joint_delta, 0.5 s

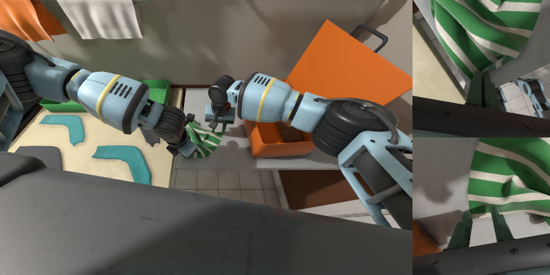R joints 105 4 -96 68 83 -81 -117, 540 16 816, -1 -1 -100, -4 100 -1, 32. L joints 124 33 -123 122 74 -60 62, 403 130 817, 9 -5 -99, -51 -86 0, 2. Torso joints 415. Base. Head 9 57. Camera 178 11 1307, 53 9 -84, 16 -99 0

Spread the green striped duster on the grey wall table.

R485496497483488513537500 L500500500500500500499498 B500500500 E500500
